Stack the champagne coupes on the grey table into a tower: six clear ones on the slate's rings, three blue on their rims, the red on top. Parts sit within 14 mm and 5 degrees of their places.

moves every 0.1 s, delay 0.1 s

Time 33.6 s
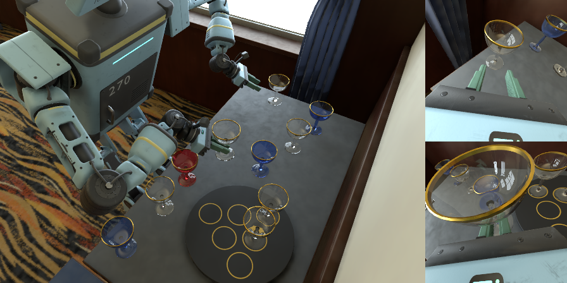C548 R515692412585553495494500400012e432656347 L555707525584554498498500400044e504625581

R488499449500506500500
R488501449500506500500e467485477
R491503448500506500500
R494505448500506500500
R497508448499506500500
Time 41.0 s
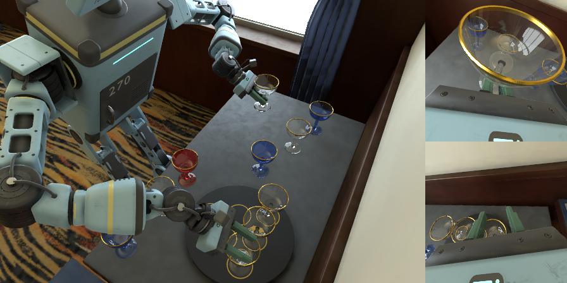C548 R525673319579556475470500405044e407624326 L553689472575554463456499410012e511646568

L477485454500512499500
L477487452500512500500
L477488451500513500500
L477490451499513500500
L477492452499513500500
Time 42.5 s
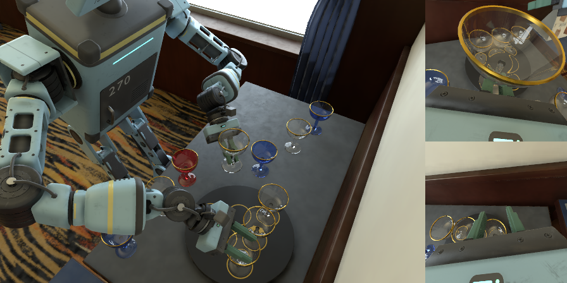C548 R525673319579556475470500405044e407624326 L518687393533554422408500461012e520670508

L484522455499513500500
L485523457499512500500
L486523459500511500500
L488522462500510500500
L491518470500509500500
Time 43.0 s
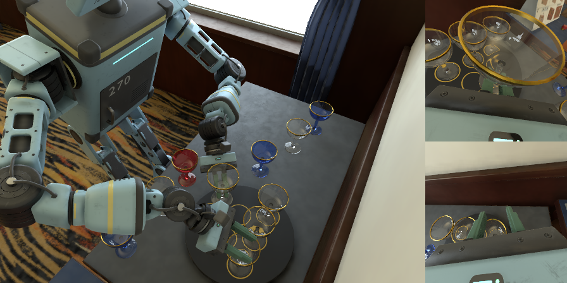C548 R525673319579556475470500405044e407624326 L510699368514554417401500484012e517668489

L494513481500506501500
L498507491
hold
L501499500499500500500
hold
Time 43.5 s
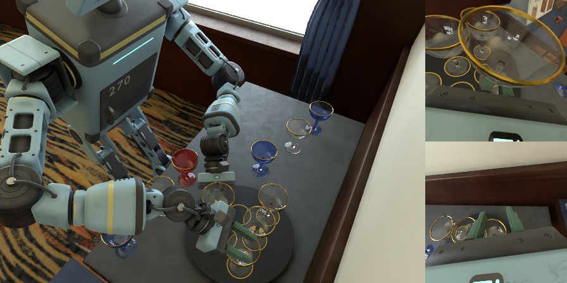C548 R525673319579556475470500405044e407624326 L507705359506554416400500493012e515665480

L500500501
L501501499
L504507492
L507514485e491500485
L508521481e489497479
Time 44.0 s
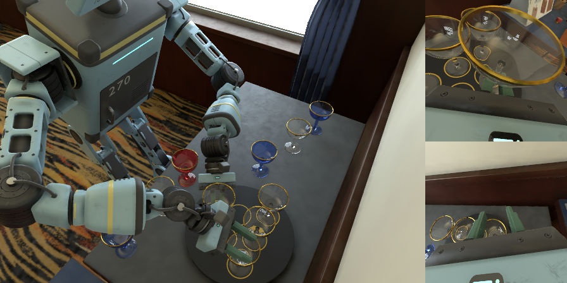C548 R525673319579556475470500405044e407624326 L508706357506553415400499493012e515665479

L509524482e490492476
L508522486e491493479
L505518491
L502513496
L501509498
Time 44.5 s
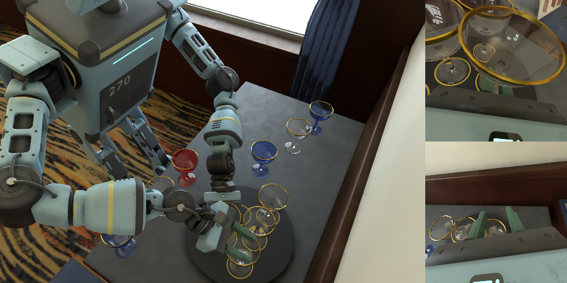C548 R525673319579556475470500405044e407624326 L511718349505553415400499493012e509663468

hold
L500502500
hold
hold
L501501500500500500532
hold
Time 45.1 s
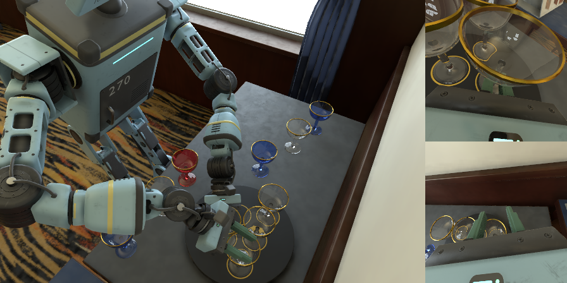C548 R525673319579556475470500405044e407624326 L512720348506553415400500493012e508663466

L500501500
hold
hold
hold
L500497505
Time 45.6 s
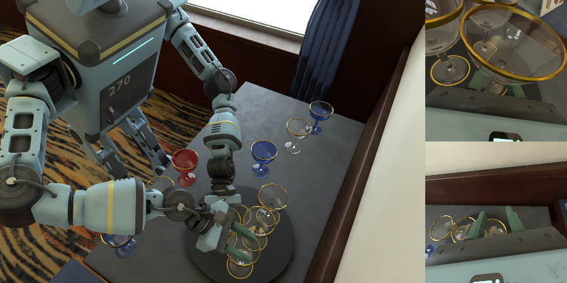C548 R525673319579556475470500405044e407624326 L512720348506553415400500493044e508663466

L499492514
L500487523
L501483530500499500500
L504483537501498500500
L508485542501497500500
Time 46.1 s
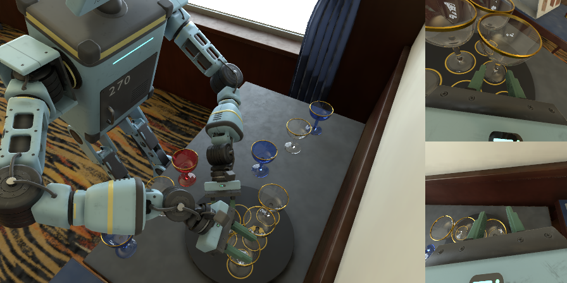C548 R525673319579556475470500405044e407624326 L512714360507553416400500492044e514666478

L512488546501495500500
L514494549501493500500
L513498550501492500500
L511502551501490500500
L509504551500489501500
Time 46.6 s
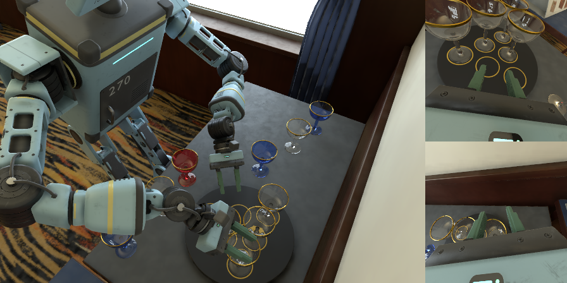C548 R525673319579556475470500405044e407624326 L518709383515555418402500482044e521669503

L508506551500488501500
L509507551500487500500
L512508551500486500500e482510544
L516507551500485500500
L520505550500485500500
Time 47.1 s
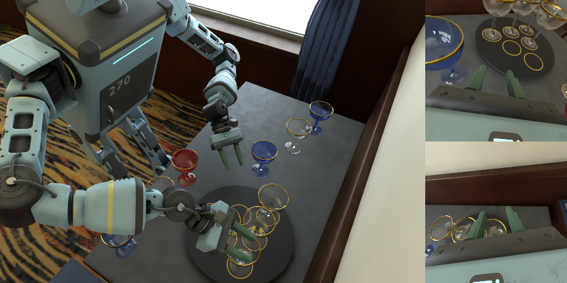C548 R525673319579556475470500405044e407624326 L523713414536555425410500457044e515674528

L525502547500485500500
L529501545500485500500
L533499542500486499500
L537496541500486499500
L539494539500486500500
